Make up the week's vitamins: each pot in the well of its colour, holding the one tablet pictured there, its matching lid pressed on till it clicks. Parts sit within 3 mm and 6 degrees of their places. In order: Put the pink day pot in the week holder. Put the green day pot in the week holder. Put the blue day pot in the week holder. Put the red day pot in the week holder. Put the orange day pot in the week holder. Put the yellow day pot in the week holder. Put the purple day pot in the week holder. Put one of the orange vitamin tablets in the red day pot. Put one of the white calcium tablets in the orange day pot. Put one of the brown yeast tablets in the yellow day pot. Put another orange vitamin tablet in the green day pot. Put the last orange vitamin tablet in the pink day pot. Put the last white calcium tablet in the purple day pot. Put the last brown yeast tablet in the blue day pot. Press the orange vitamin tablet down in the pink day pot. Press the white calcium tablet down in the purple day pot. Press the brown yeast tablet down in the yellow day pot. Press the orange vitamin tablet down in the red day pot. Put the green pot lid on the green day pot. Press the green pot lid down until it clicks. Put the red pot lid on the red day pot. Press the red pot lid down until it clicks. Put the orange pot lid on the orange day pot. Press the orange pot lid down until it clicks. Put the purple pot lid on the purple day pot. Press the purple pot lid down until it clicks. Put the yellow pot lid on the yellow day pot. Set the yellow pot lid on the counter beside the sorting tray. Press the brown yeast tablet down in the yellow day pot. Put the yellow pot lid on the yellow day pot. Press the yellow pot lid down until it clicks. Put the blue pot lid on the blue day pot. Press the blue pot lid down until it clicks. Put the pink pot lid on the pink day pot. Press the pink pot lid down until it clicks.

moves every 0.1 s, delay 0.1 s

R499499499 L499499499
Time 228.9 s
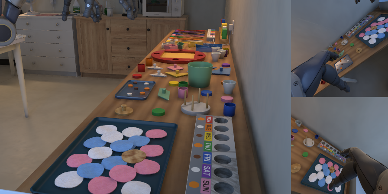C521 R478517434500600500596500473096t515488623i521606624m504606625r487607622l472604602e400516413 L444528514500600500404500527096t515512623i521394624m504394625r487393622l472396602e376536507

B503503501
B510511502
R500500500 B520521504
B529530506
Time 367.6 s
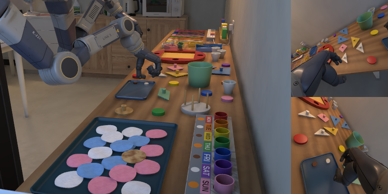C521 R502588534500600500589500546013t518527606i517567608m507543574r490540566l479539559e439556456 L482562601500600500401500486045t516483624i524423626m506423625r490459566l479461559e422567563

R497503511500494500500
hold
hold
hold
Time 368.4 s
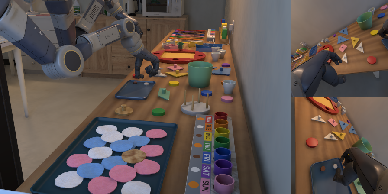C521 R500589540497600498584503554013t517527606i517567608m507543574r490540566l479539559e440553460 L482562601500600500401500486045t516483624i524423626m506423625r490459566l479461559e422567563

R491505494495500508500
R494505496
R498501498499500501500
hold
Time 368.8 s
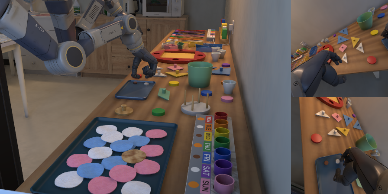C521 R496590538487599492583515554013t517527606i517567608m507543574r490540566l479539559e441551461 L482562601500600500401500486045t516483624i524423626m506423625r490459566l479461559e422567563

hold
R499506499
R499513498
R499513498
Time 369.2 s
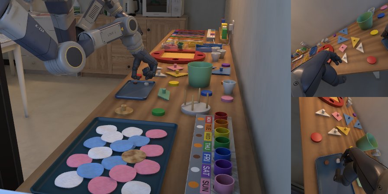C521 R496592537487599492583516554013t517527606i517567608m507543574r490540566l479539559e441551461 L482562601500600500401500486045t516483624i524423626m506423625r490459566l479461559e422567563

R499509498
R497505496
R494503494
R493502492
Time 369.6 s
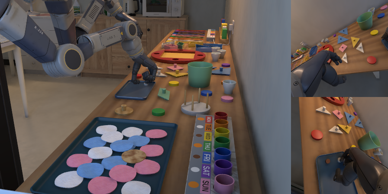C521 R496595537487599492583515554013t517527606i518566607m507543574r490540566l479539559e440552460 L482562601500600500401500486045t516483624i524423626m506423625r490459566l479461559e422567563

R493501493
R495496495i500502502
R498491498500500500500
R503489502502500496500
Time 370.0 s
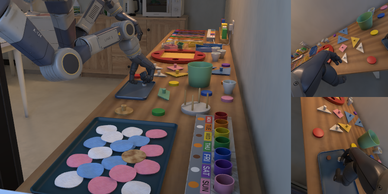C521 R494595535487599492583515554013t517527606i517567608m507543574r490540566l479539559e439555458 L482562601500600500401500486045t516483624i524423626m506423625r490459566l479461559e422567563

R506491505504500493500i500499499
R508494507506500492500
R508496506506500492500
R504498503
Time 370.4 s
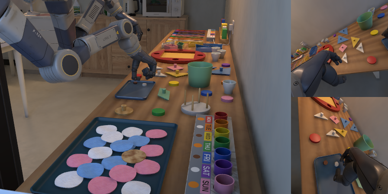C521 R497591537496600497584505554013t517527606i518567608m507543574r490540566l479539559e439555457 L482562601500600500401500486045t516483624i524423626m506423625r490459566l479461559e422567563

R501499501501500498500
hold
hold
R499507499
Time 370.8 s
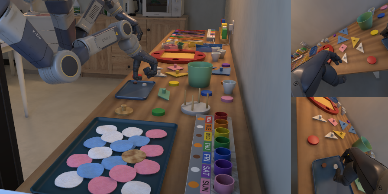C521 R499591538500600500584500555013t517527606i518567607m507543574r490540566l479539559e438556457 L482562601500600500401500486045t516483624i524423626m506423625r490459566l479461559e422567563

R500513499
R499513500
R499509500t500504500i500496500
R499505499t500505500
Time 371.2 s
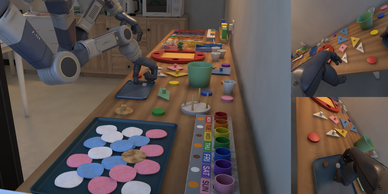C521 R499596538500600500584500555013t517527606i518567607m507543574r490540566l479539559e438557456 L482562601500600500401500486045t516483624i524423626m506423625r490459566l479461559e422567563

R499502499i500495500
Ri501495500
Rt500502500i501495500
Rt500499500i500499500
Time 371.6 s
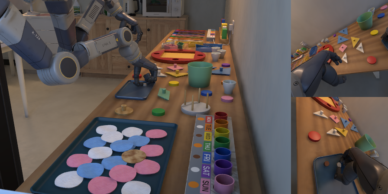C521 R499597538500600500584500555006t517531606i518561608m507543574r490540566l479539559e437557456 L482562601500600500401500486045t516483624i524423626m506423625r490459566l479461559e422567563

Rt500500499i500499499m500500499r500500499l500500499
Rm500500497r500500497l500501498
R499498499t500503499i500498499l501500497
R499492498500502500500m500500497r500500497l501500497
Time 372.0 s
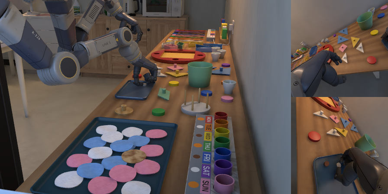C521 R499597538500600500584500555006t517531606i518560607m507543572r490540564l479539558e437557456 L482562601500600500401500486045t516483624i524423626m506423625r490459566l479461559e422567563

R500484495500504500500t500501500i500498500m500500497r499501498l500501498
R503479482500508500500t500501499i500497499
R508478467500513500500
R510481457500515500500t500502499
